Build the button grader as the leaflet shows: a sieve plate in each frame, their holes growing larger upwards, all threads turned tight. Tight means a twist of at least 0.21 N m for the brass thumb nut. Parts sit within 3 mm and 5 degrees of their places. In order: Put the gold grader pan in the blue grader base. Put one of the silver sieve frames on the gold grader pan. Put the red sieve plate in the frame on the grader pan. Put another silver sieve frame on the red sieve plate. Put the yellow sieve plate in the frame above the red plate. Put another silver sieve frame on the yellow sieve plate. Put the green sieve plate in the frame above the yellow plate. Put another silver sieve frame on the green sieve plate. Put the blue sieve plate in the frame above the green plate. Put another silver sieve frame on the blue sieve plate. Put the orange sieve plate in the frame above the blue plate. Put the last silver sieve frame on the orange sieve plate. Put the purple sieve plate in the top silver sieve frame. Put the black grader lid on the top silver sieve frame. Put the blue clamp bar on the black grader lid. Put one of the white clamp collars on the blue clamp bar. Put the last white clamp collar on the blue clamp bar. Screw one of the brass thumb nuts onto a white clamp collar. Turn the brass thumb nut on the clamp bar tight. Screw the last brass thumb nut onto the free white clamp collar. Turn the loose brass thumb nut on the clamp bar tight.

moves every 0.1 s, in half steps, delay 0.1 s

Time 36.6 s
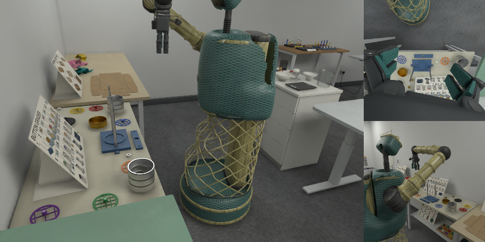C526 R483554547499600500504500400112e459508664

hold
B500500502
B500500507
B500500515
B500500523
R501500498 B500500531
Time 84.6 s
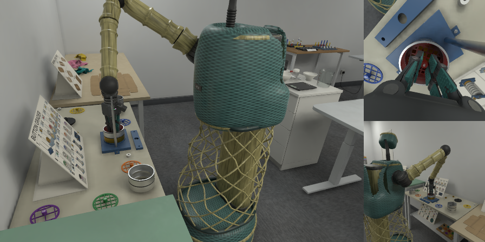C526 R420652532500600500441500419017e419501607

R500500500
hold
hold
R500476500500500500525
R501448498
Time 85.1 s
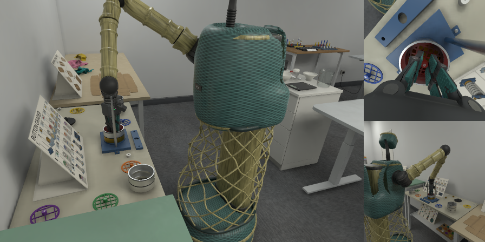C526 R420652532500600500441500419017e419500607

R501416498
R500398500
R498390499e540452558
R501388498e543454555
R501388498e541460553
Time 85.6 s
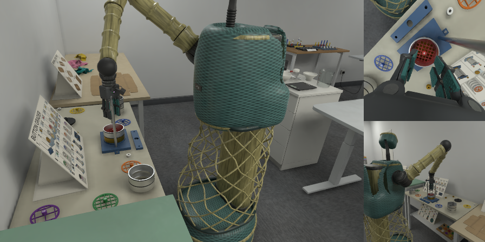C526 R420627532500600499441499419042e427490620

R501388498e540464552
R500390500e538468548
R499390502e538472548
R496394515e539478556
R492408535e538486569
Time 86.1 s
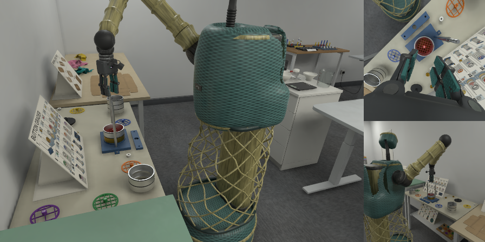C526 R420597533500600500441500419042e438481634

R484444568e531504587
R480484595e525522600
R476512608e520536603
R476524608e520542601
R477530604e521548596
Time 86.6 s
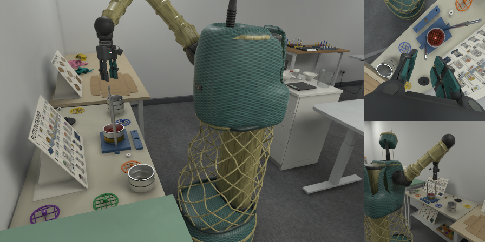C526 R415589555500600499441499419042e446483658

R477530604e524552596
R478530607e528556597
R478530607e532560595
R478532607
R478530600
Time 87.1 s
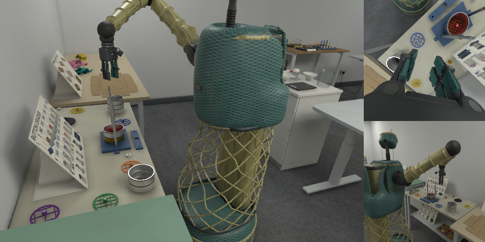C526 R409597583500600499441499419042e453499685

R482524577
R489516551503498500500
R493514536
R493514533e513538532
R493512536e505578544
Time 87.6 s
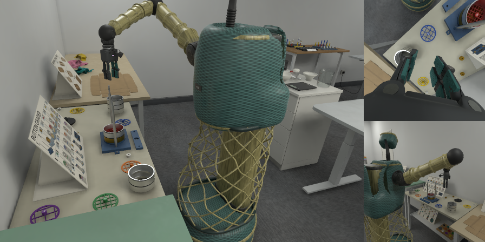C526 R405602599500600500442500419042e460513701

R492514538e500618555
R489522541e502634554
R489526543e508642549
R491526545e510644537
R491530545e514646530
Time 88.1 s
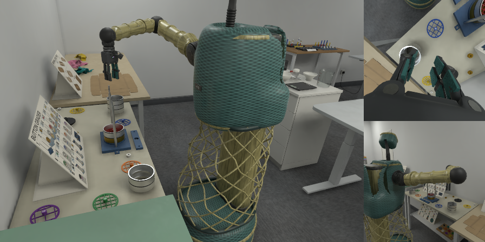C526 R402607611500600499442500419042e461544715

R489546551
R489558556e533640520
R490570552502500501500
R492586543
R494584529
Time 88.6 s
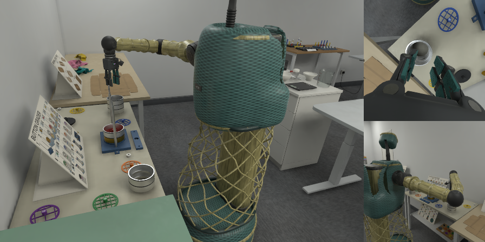C526 R399624626500600499441500419042e470587721

R498566514e519512508
R502538504e509484508
R501514498e500492500
R500502497
hold
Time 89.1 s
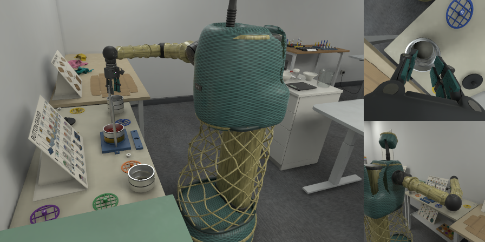C526 R399634628500600500441500419042e473588722

R503500500500500500540
R503504500500500500540e500496500
R501514498500500500540e502488504
R500520500500500500540e502486504
R500522503500500500527e503492503
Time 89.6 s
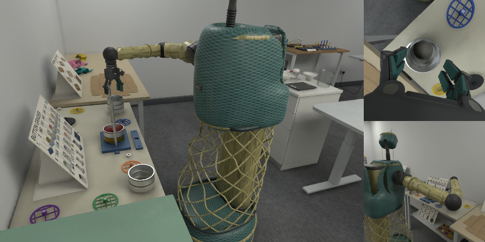C526 R399637628500600500441500419096e473587722

R500520503e505494504
R502520501e503498503
R502522501e503506500
R502522501e504506501
R502524501e504506501
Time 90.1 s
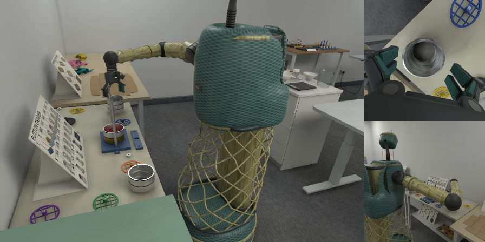C526 R399643629500600500442500419112e474587723

R502528501e503506500
R500530500
R501532498
R501524498
hold
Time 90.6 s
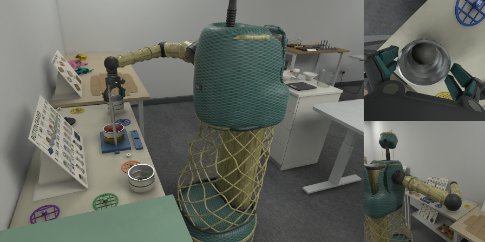C526 R399651629500600500442500419112e474587723

hold
hold
hold
R500500500500500500460
R500500500500500500460
R501500498500500500460
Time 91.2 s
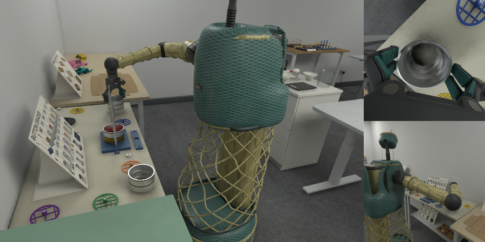C526 R399651629500600500442500419103e474587723

R501498498500500500460
R501498498500500500490
R501496498500500500490
R501490498500500500490
R501472498
R500452500
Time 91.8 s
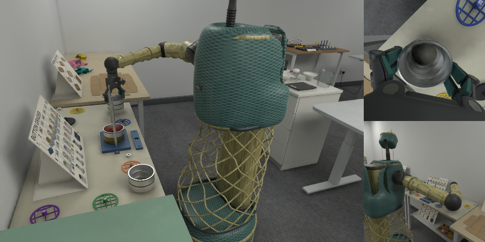C526 R399649629500600500442500419102e474587723

R501424498
R501400496e490472499
R503392484e479448498
R506396468e467442490
R509400452
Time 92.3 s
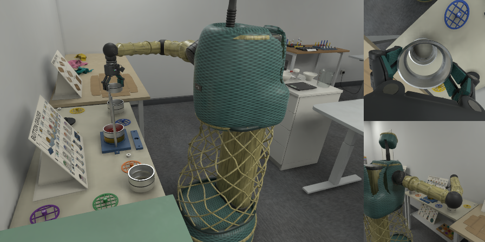C526 R399627627500600500441499419102e473583723

R511406441
R517420428
R519430419
R520438412
R520446405e449386446
